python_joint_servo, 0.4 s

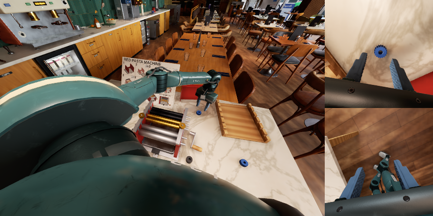R joints 76 107 -68 131 -81 95 -100, 256 -425 253, -3 0 -100, -82 -57 3, 59. L joints 72 29 -79 53 -104 82 24, 595 257 75, -1 0 -100, 0 100 0, 47. Torso joints 490. Base. Head 48 46. Camera 83 60 569, 46 52 -72, 75 -66 0
right.servo_j([1.323, 1.866, -1.191, 2.279, -1.415, 1.660, -1.750])
right.gripper.move(0.059)
left.servo_j([1.248, 0.500, -1.376, 0.929, -1.813, 1.437, 0.418])
left.gripper.move(0.047)
torso.move(0.490)
base.move(0.000, 0.000, 0.000)
head.move(0.844, 0.805)

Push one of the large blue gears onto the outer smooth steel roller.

right.servo_j([1.323, 1.865, -1.191, 2.278, -1.415, 1.661, -1.749])
left.servo_j([1.226, 0.482, -1.380, 0.881, -1.817, 1.405, 0.391])
head.move(0.842, 0.805)
